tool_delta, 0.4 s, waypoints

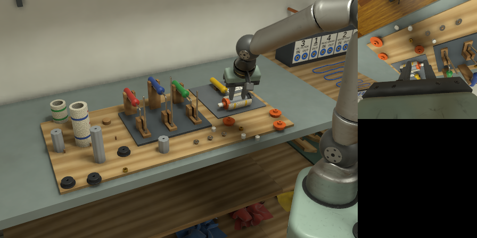R 190 666 1189, -5 93 36, -99 1 -16, 32. Base. Camera 825, -1 54 84, 100 1 0

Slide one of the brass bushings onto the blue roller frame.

R514486540520484543500 B500500500
